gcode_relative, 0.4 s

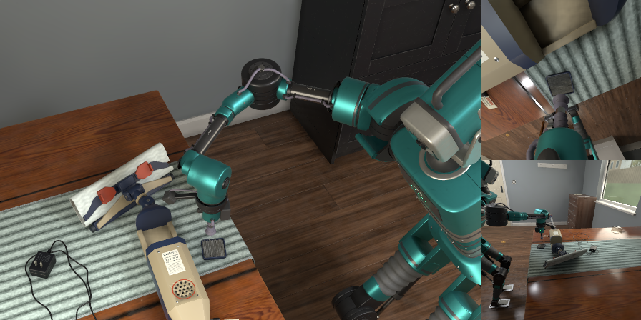R 480 -217 72, 0 0 -100, -27 -96 0, 40. Camera 839 623 1248, -31 -62 -72, -91 41 4

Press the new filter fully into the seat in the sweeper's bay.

G91 G1 X-1.1 Y1.2 Z-6.9
